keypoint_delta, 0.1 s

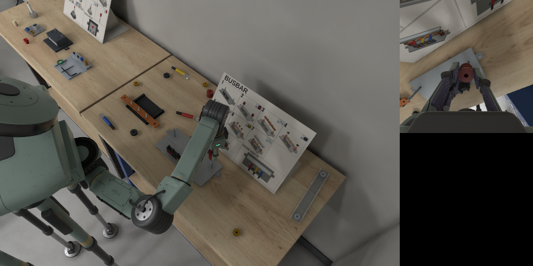R 50 977 594, 0 100 0, 27 0 -96, 29. Base. Camera 1086, 0 82 58, 100 0 0

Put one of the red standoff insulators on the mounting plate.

R499500498503501490497501510 B500500500
